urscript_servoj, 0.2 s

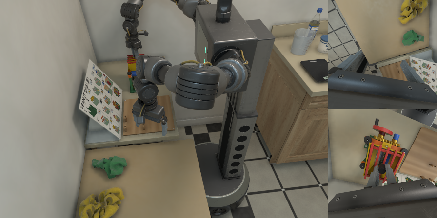R joints 112 49 -121 116 -71 7 124, 465 -352 213, 0 0 -100, -51 86 0, 18. L joints 137 49 -130 132 -69 20 -136, 401 340 313, 0 0 -100, 84 -54 0, 110. Torso joints 845. Base. Camera 371 1001 1059, -3 -71 -70, -99 10 -6
servoj([1.9612, 0.8537, -2.1186, 2.0266, -1.2408, 0.1157, 2.1612]) # right
rq_move(212) # right
servoj([2.3859, 0.8603, -2.2701, 2.3069, -1.2064, 0.3410, -2.3820]) # left
rq_move(0) # left
set_torso([0.845])
set_base([0.000, 0.000, 0.0000])

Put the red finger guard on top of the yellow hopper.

servoj([1.9462, 0.8531, -2.1200, 2.0237, -1.2328, 0.1019, 2.1600]) # right
rq_move(255) # right
set_base([0.000, 0.000, 0.0004])
